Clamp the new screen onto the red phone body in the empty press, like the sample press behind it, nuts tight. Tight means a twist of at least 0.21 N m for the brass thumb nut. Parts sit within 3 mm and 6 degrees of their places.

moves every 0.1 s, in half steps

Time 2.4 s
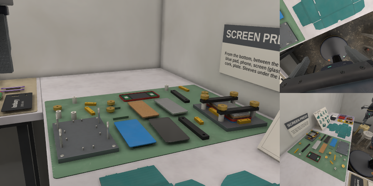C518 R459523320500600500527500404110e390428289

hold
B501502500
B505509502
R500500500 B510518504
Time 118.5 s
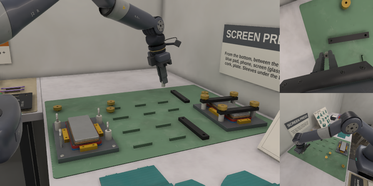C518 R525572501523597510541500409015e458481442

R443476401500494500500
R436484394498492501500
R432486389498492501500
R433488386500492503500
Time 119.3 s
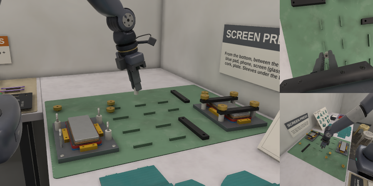C518 R496566453521597513552500414015e442445416

R434488388498490501500
R435488389498492501500
R436488391498492501500
R436488391498492501500
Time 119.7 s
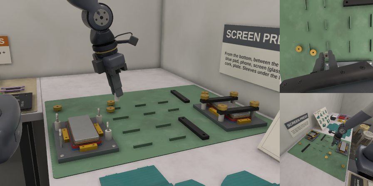C518 R482563429520597514558500418015e431436401

R435490389500492500500
R435490389500492500500
R434488388498492501500
R436488391498492501500
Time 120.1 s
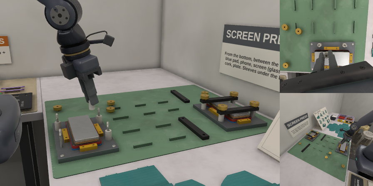C518 R467560405519597516563500422015e418430389

R438490392498492501500
R442496400498492501500
R456508422498494501500
R470518444498496501500
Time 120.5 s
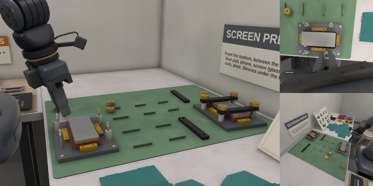C518 R456560386518597517567501425015e407428382

R488514474
R498506491
hold
hold
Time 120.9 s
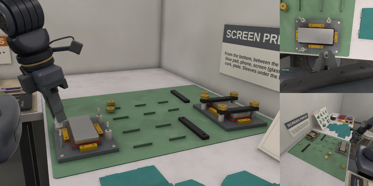C518 R454562384518597517567500426015e409428381

hold
hold
R501500502
R503502500
hold
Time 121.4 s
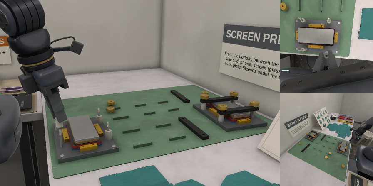C518 R455562384518597516567500426015e410428381

hold
hold
R500504503
R500508503
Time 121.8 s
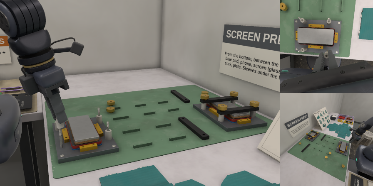C518 R455563385518597516567500426015e411428381

R498512501
R497512500
R500508500
hold
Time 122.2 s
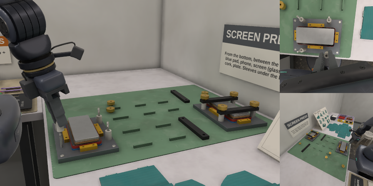C518 R455565385518597516567500426015e414429381

hold
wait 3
R498498501
hold
hold
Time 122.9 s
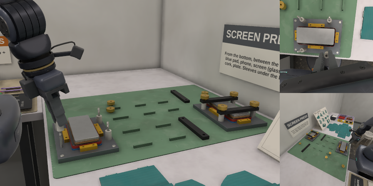C518 R455565385518597516567500426015e414429381

hold
R500520500
R500540500
R503544500500498500500
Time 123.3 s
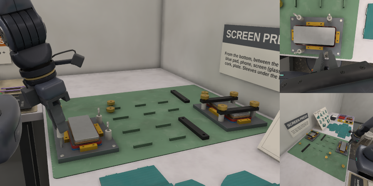C518 R455570385518597516567500426015e422431379

R502542499
R500532500
R500518500
R500506500
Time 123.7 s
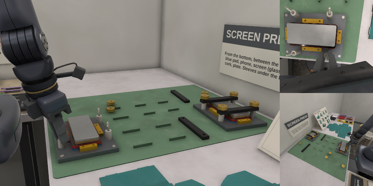C518 R455576385517597516568500426015e434435377

hold
hold
R500500500500500500507
hold
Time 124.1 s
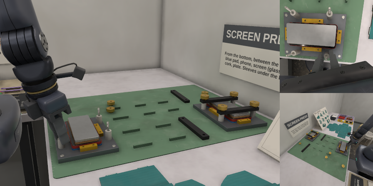C518 R455576385517597516567500426021e435435377

hold
hold
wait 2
R500482500
R503464500
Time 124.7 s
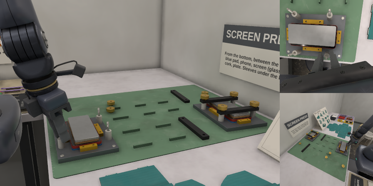C518 R455573385517597517568500426021e432434378

R503458500
R519464507498492501500
R544466517497480503509
R572476528495470504500
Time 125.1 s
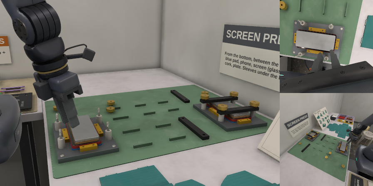C518 R462566388515597517575500434029e420430381

R593488536494462505500
R606500543492458507500
R612508543491454505500
R611510541491454502500
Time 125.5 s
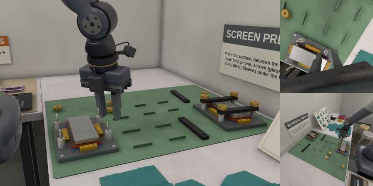C518 R485566397505599514592500462030e435435385

R613510542491454502500
R611510541493456501500
R611510541492456499500
R611510541492456499500
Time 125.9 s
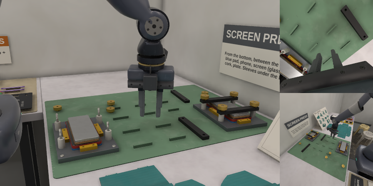C518 R510568406500600508600501496030e452445392

R613510542492454499500
R609510540492456497500
R604510537493458495500
R582518530495468497500
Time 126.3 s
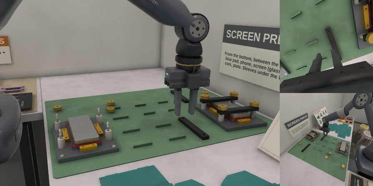C518 R534571415499600501596501528030e467460398

R553526518497480497500
R525520507499490498500
hold
R500498500500500497500
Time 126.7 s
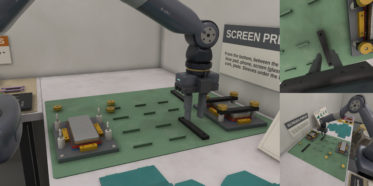C518 R539575416499600500594501534030e472467401

hold
hold
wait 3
R497498497
hold
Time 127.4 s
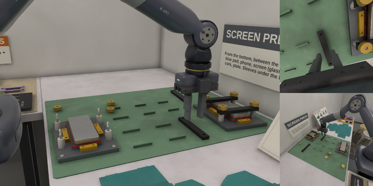C518 R539575416500600500594500534030e472467401

hold
R497512500
R497526500
R497532500
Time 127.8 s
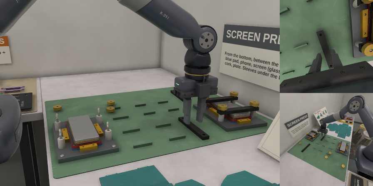C518 R539579416500600500594500534030e473468401

R499528498
R499518498
R499510498
hold
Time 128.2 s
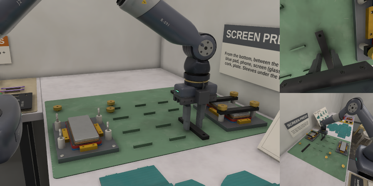C518 R539583416500600500594500534030e474471401

hold
R497498500500500500484
hold
hold
R499498498
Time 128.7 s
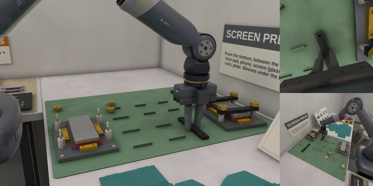C518 R538583416500600500594500534020e474471401

hold
hold
R488476495500508500493
R475456490500516500504
R457452482500524500500
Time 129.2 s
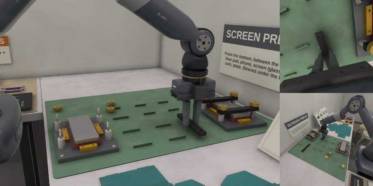C518 R536578415500600500596500528019e471466400

R442462476500534500500
R423464469500548500500
R407468464501558502500
R396474460501562502500
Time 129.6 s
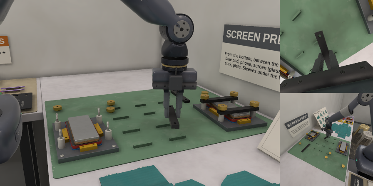C518 R520571409500600500600500494019e460453396

R392478459500564500500
R392480459500566500500
R392482459500566503500
R394484457500564503500
